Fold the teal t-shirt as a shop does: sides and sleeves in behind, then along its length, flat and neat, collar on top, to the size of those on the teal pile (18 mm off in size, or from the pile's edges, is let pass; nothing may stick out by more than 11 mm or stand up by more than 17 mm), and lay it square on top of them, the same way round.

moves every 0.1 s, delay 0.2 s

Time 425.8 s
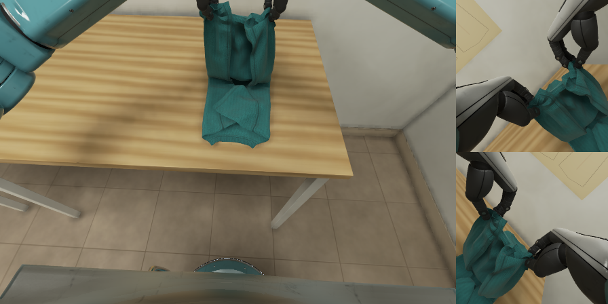C559 R523563374494596527486472595000t516546621i522559626m504552622e589540298 L489563376509596526477528407000t517456622i521440625m505441625e418547307

R501499513 L501499513 B488500500
R502500513 L501500513 B488500500
R500500512 L500500512 B489500500
R500500510 L500500511e506494502 B489501500
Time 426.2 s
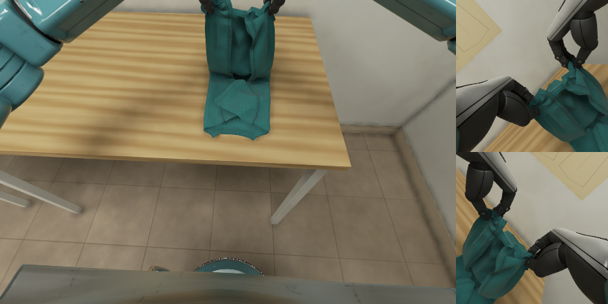C559 R524563380494596527486472595000t516546621i522559626m504552622e586539299 L489563381509596526477528407000t517456622i521440625m505441625e421546307

R501500510 L501500510 B490501500
R500500509 L500500509 B491500500
R501500509 L500500509 B492500500
R502500508 L501500508 B493500500
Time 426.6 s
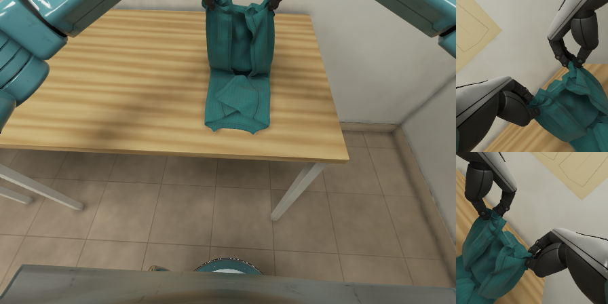C559 R524563385494596527486472595000t516546621i522559626m504552622e583539300 L489563387509596526477528407000t517456622i521440626m505441625e424544308

R500499506 L501499506 B494500500
R500500505 L500500505 B495500500
R500500505 L500500505 B496500500
R501500504 L500500504 B497500500
